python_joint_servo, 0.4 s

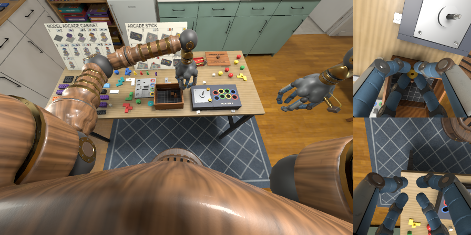R joints 95 89 -89 125 89 -92 -27, 448 -524 999, 0 0 -100, 55 84 0, 30, tips 0 -25 178, 25 0 179, 0 25 179, -24 0 178. L joints 27 70 -85 106 75 -99 145, 590 1 910, -4 -2 -100, -37 -93 3, 16, tips 0 18 178, 18 0 178, 0 -18 178, -18 0 178. Torso joints 299. Base. Camera 77 1 1523, 41 5 -91, 11 -99 0
right.servo_j([1.665, 1.547, -1.554, 2.188, 1.560, -1.604, -0.468])
right.gripper.move(0.030)
right.move_thumb(0.000, -0.025, 0.178)
right.move_index(0.025, 0.000, 0.179)
right.move_middle(0.000, 0.025, 0.179)
right.move_ring(-0.024, 0.000, 0.178)
left.servo_j([0.478, 1.217, -1.479, 1.850, 1.301, -1.736, 2.526])
left.gripper.move(0.016)
left.move_thumb(0.000, 0.018, 0.178)
left.move_index(0.018, 0.000, 0.178)
left.move_middle(0.000, -0.018, 0.178)
left.move_ring(-0.018, 0.000, 0.178)
torso.move(0.299)
base.move(0.000, 0.000, 0.000)

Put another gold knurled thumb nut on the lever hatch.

right.servo_j([1.664, 1.549, -1.551, 2.190, 1.563, -1.605, -0.467])
right.move_index(0.025, 0.000, 0.178)
left.servo_j([0.335, 1.215, -1.447, 1.735, 1.283, -1.711, 2.638])
left.gripper.move(0.001)
left.move_thumb(0.000, 0.014, 0.176)
left.move_index(0.012, 0.000, 0.176)
left.move_middle(-0.001, -0.011, 0.175)
left.move_ring(-0.011, 0.000, 0.174)
torso.move(0.297)
